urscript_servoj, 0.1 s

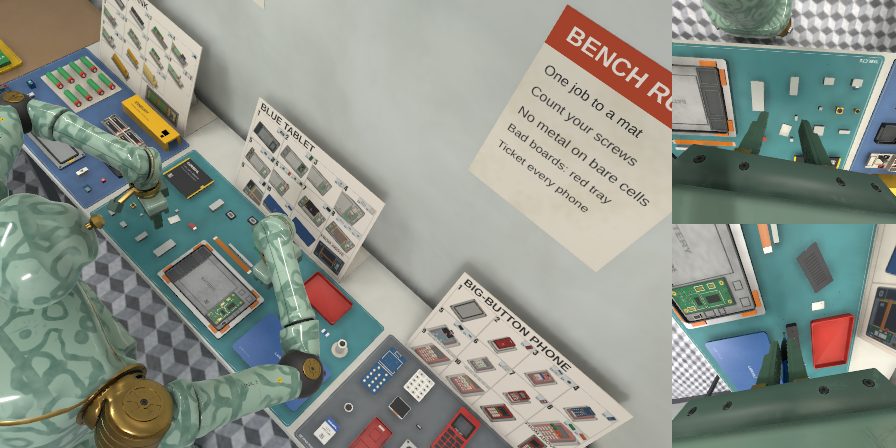R joints 73 25 -67 95 116 -141 -156, 505 -144 91, 1 -16 -99, 100 3 1, 11. L joints 85 52 -89 123 110 -104 93, 406 210 85, 0 0 -100, 18 98 0, 43. Torso joints 294. Base. Camera 57 -499 1282, 48 27 -84, 68 -72 15
servoj([1.2693, 0.4359, -1.1756, 1.6496, 2.0272, -2.4654, -2.7221]) # right
rq_move(230) # right
servoj([1.4786, 0.9151, -1.5460, 2.1394, 1.9238, -1.8222, 1.6203]) # left
rq_move(155) # left
set_torso([0.294])
set_base([0.000, 0.000, 0.0000])

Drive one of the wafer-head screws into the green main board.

servoj([1.2670, 0.4089, -1.2386, 1.8070, 2.0723, -2.4945, -2.7485]) # right
rq_move(255) # right
set_base([0.000, 0.000, -0.0003])
